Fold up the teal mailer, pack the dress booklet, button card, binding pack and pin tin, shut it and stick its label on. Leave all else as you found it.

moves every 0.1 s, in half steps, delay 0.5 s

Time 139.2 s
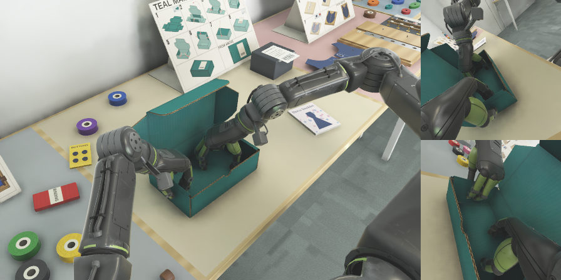C540 R507664417498600500400498510056t514512623i523583626m506583625r490541564l479539558e602610445 L482658389498600500428499430011t514465622i524439626m507439624r490458559l479459554e466627303

hold
L500522496499500494500t505475489i497514494m500509496
L498516496507500487500
L498510496t505473488i497515494m499509496r500500501l500499499
L500506498489500507500
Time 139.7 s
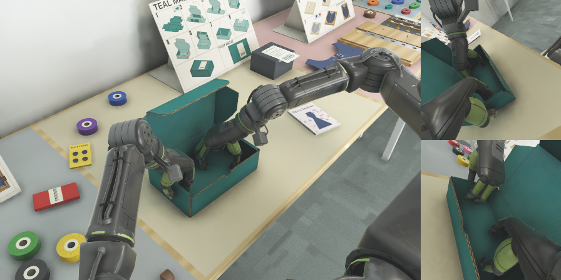C540 R507664417498600500400498510056t514512623i523583626m506583625r490541564l479539558e602610445 L482658389492599494429490430008t514464622i524442625m506442623r490458557l478459553e466626306

L504504502478500518500t506471486i498516493m500511494r500501500
L504502502485500511500t506469486i497520492m500514494
L502502500498500498500t506468485m500515493r500500499e498490496
L498500498511500487500t506467484i498520492e498508476
L496500496518500479500t507466483i500520491l501500499
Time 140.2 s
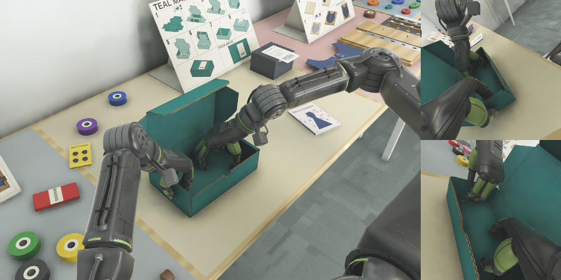C540 R507664417498600500400498510056t514512623i523583626m506583625r490541564l479539558e602610445 L482658389493600495428491431007t513464622i523442625m505442623r490457558l478459553e466626305

L496500496522500476500t508466482i500521490m498515492
L498500496522500476500t507465481i497522490m498516491r500500499
L499498494520500478500t506463480i491519491
L499498494516500479500t506462479i491520490m498515491
hold
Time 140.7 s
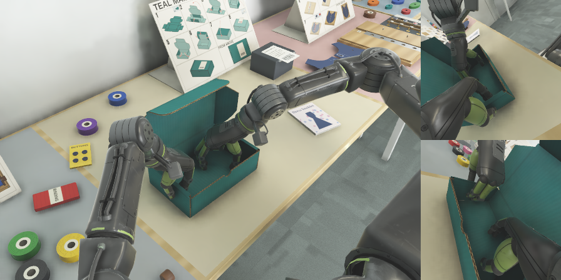C540 R507664417498600500400498510056t514512623i523583626m506583625r490541564l479539558e602610446 L482658389495600496428494431005t513463622i522443625m507443624r490457557l478459552e466626304

Lt509462478l500500499
hold
L500500498500500496500
hold
hold
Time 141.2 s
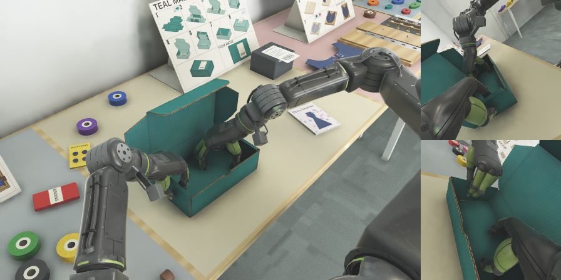C540 R507664417498600500400498510056t514512623i523583626m507583625r490541564l479539558e602610446 L482657389511599512429516431004t513464623i523445625m509444623r490456557l479459552e467631298

L502504500494500501500t508465481i496519491
L502506500492500505500t507471486i496515493m496512493
L500506498500500496500t506475489i498514494m496510495
L498504498511498485500t507478491i502513495m497508496
L496508498516498479500t507480492i501511495m499507496
L496514496514500479500t506481493i500510496m499506497
L498520496509500485500t506482493i498509496
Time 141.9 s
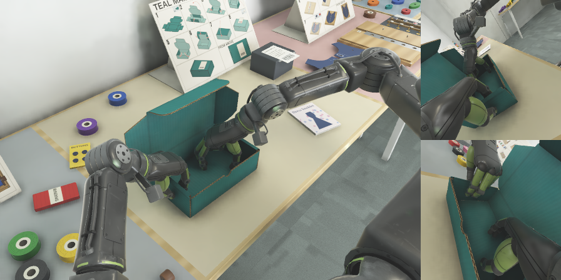C540 R507664417498600500400498510056t514512623i523583626m506583625r490541564l479539558e602610446 L482657389508599510428513431004t513463623i520445625m509444623r490456556l478459551e467631298

L498526498503498490500t505483494m499505497e503510486
L500532498t503484494r500501499
L500538498494500497500m500504498
L500542500490500499500t503484495
L500544500488498501500i499508497
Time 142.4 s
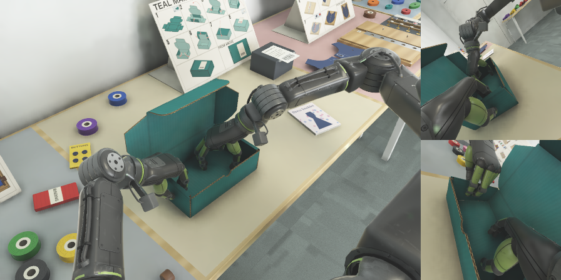C540 R507664417498600500400498510056t514512623i523583626m506583625r490541564l479539558e602610445 L482657389519596521430528434006t513465623i524444625m506443624r490456557l478459551e468635294

L502546500488498501500
L502546500486500499500
L502544500488500497500
hold
hold
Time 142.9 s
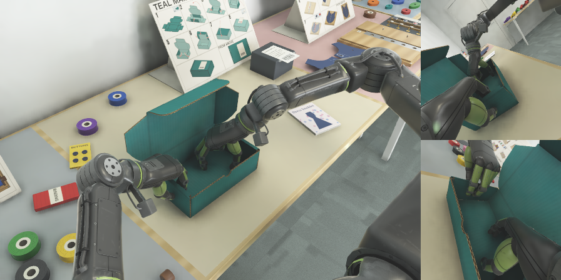C540 R508664417498600500400498510056t513513623i523584626m506584625r490541564l479539558e602610445 L481658389517596522430528434005t513464623i523445625m505444623r490455558l478459551e467634294

hold
hold
Lt503486496
hold
hold
